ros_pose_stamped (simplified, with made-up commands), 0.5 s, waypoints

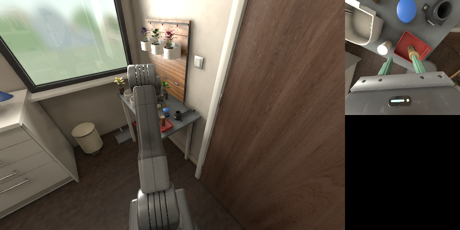R 713 -64 141, 0 0 -100, -47 -88 0, 54. Camera -83 -17 715, 77 -15 -62, -20 -98 0
pose: {position: {x: 0.7133, y: -0.0639, z: 0.1411}, orientation: {x: 0.971, y: -0.240, z: 0.002, w: 0.000}}
gripper: {position: 0.0541}

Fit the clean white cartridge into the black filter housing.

pose: {position: {x: 0.7611, y: -0.0176, z: 0.1224}, orientation: {x: 0.971, y: -0.240, z: 0.000, w: 0.001}}
gripper: {position: 0.0641}
